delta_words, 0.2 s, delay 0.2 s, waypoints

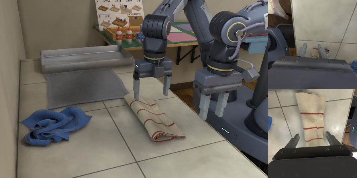R 72 385 748, 0 100 0, 94 0 35, 95. L 216 343 566, 0 100 0, -94 0 -35, 40. Base. Camera 480, 2 44 90, 100 -3 0

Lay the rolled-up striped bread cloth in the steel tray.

R left 12 down 6 near 5 tipaway 0 close 40 L right 0 tipleft 1 B500500500
